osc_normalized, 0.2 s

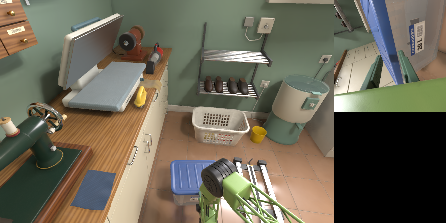R 924 -48 249, 83 -41 -37, -33 17 -93, 40. Base. Camera 467 447 1473, 71 -37 -61, -46 -89 0

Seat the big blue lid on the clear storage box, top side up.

[-0.005, 0.002, -0.001, 0.000, 0.000, 0.000, 0.22, 0.000, 0.000, 0.000]
